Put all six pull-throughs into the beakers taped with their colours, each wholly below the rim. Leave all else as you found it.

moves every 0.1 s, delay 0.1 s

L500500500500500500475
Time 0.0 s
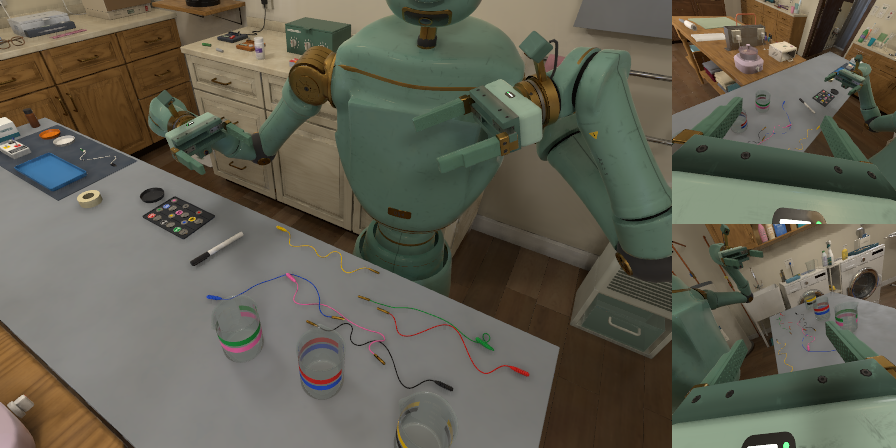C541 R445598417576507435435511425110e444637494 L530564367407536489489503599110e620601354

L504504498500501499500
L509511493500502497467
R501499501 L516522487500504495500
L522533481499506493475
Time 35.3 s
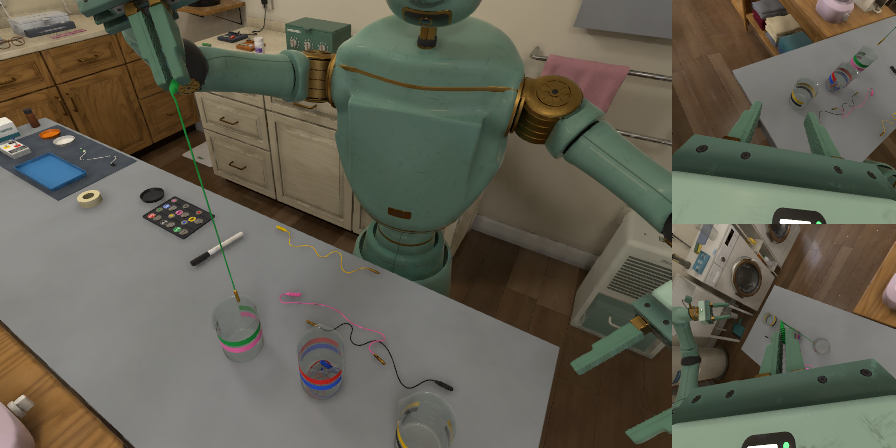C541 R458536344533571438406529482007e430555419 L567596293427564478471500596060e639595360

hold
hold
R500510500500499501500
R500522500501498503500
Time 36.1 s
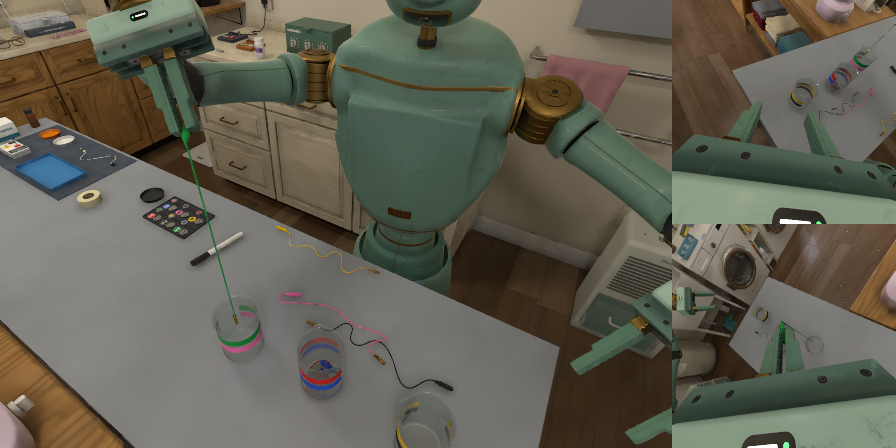C541 R458551344531574441405522478007e427564420 L567596293427564478471500596060e639595360

R501552498503495507500
R502551498503495506500
R503551497502494506500
R502552496502494506500
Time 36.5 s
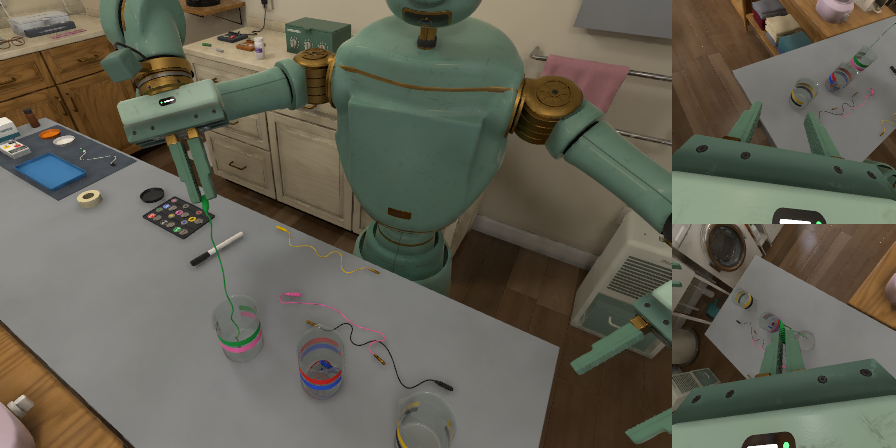C541 R459574343529579446405514471007e424577422 L567596293427564478471500596060e639596360

R502552496503494506500
R502551497503494506500
R502551497502494506500e503526503
R503551497502494506500e505526502
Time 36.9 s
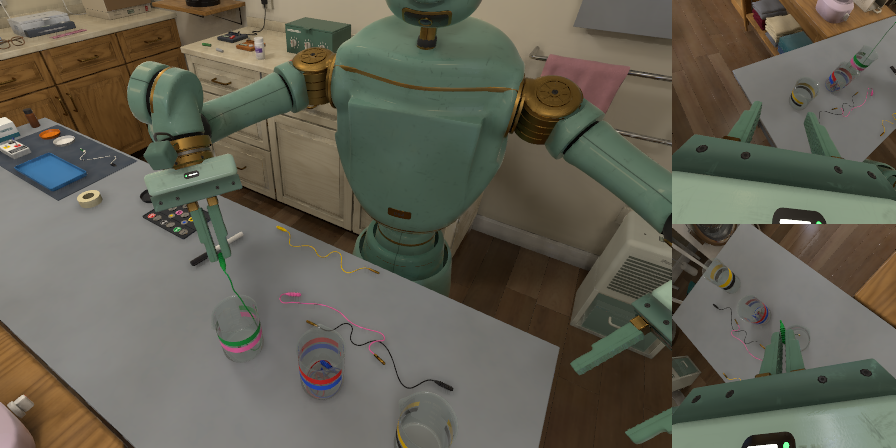C541 R460598341526584452408507462007e424588424 L567596293427564478471500596060e639596360

R502549497502495506500
R501546499502495505500
R500540500502496504500
R499533500502498503500
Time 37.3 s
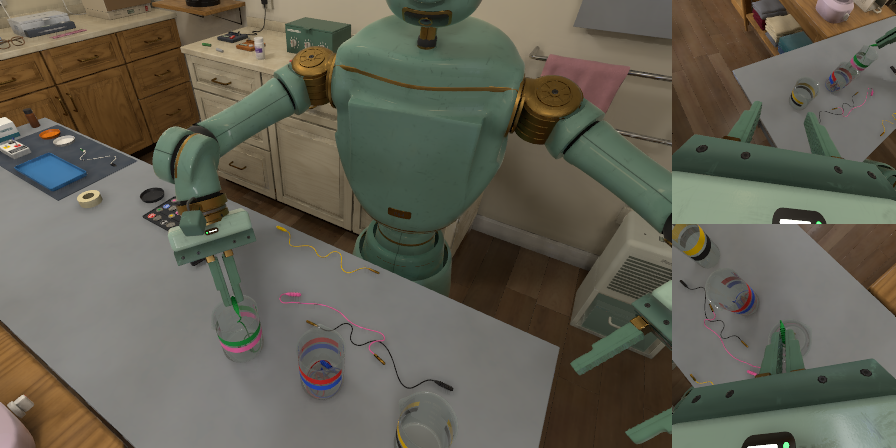C541 R460619340523587457411501454007e426599426 L567596293427564478471500596060e639595360

R500524501502499502500
R501516501502500501510
R500508501501500500506
R500502500500500500500
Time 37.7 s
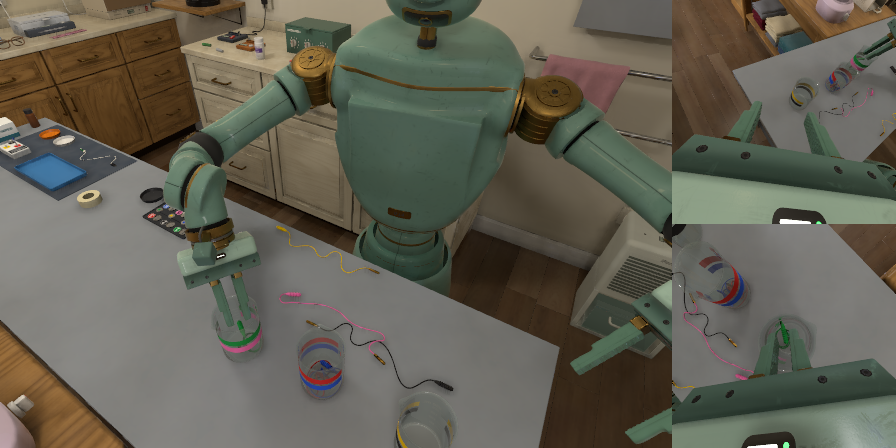C541 R460629340521589460412500453017e427603426 L567596293427564478471500596060e639595360

hold
hold
R500499501
hold
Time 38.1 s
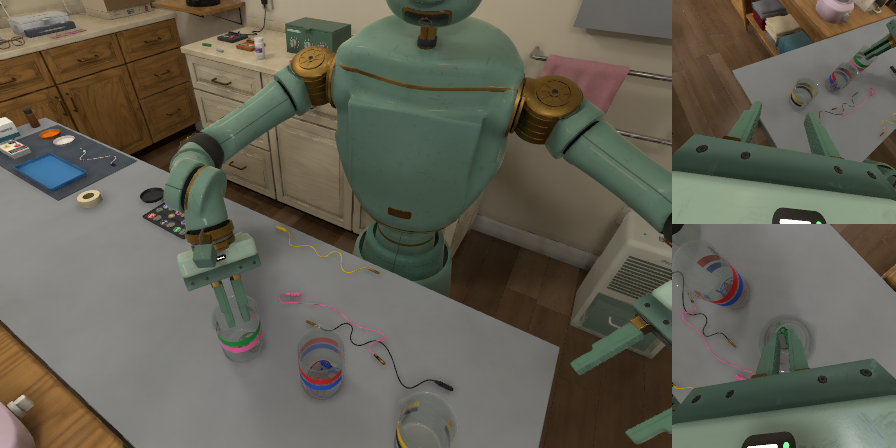C541 R460629340521589460412500453013e427603427 L567596293427564478471500596060e639595360

hold
hold
hold
hold
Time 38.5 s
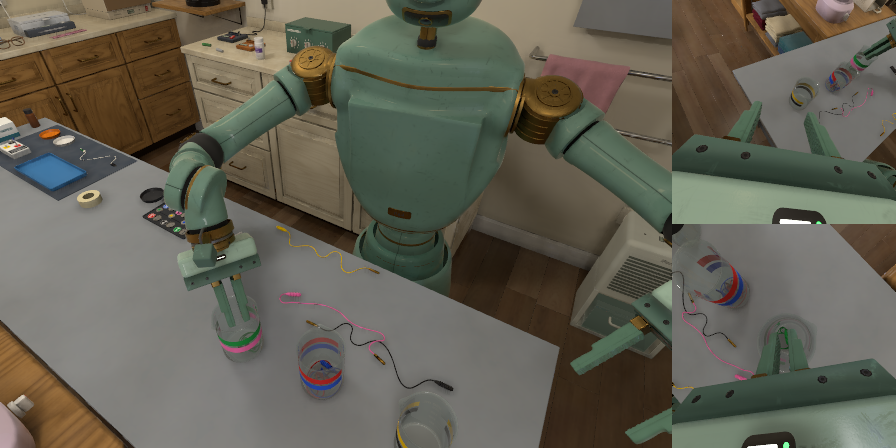C541 R460629340521589460412500453013e427603427 L567596293427564478471500596060e639595360

hold
hold
hold
hold
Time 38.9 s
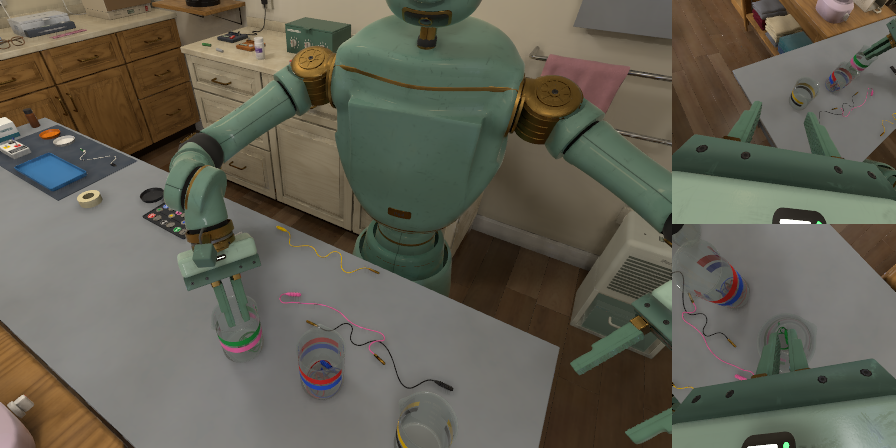C541 R460629340521589460412500453013e427603427 L567596293427564478471500596060e639595360

hold
R500492501 L493500507500501500491
R499484502 L485502514500502500482
R499476504 L476503522500503499500
